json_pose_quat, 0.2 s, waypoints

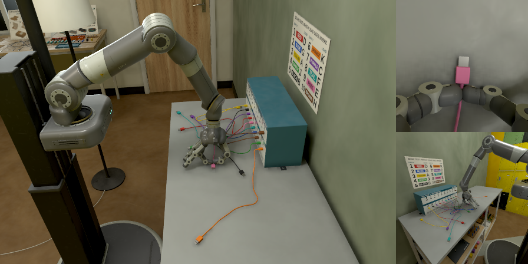R 569 56 5, -5 -25 -97, -100 3 4, 0, tips 0 -12 158, 30 121 160, 0 9 161, -30 122 159. Base. Camera 510 -1015 893, 0 83 -55, 100 -4 -5
{"arm": {"position": [0.569, 0.056, 0.005], "rotation": [0.106, 0.692, -0.710, 0.073], "gripper": 0.000, "thumb": [0.000, -0.012, 0.158], "index": [0.030, 0.121, 0.160], "middle": [0.000, 0.009, 0.161], "ring": [-0.030, 0.122, 0.159]}, "base": [0.000, 0.000, 0.000]}

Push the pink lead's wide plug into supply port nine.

{"arm": {"position": [0.569, 0.056, 0.003], "rotation": [0.107, 0.692, -0.710, 0.073], "thumb": [0.000, 0.003, 0.149], "index": [0.030, 0.114, 0.166], "middle": [0.000, -0.016, 0.144], "ring": [-0.030, 0.114, 0.165]}}
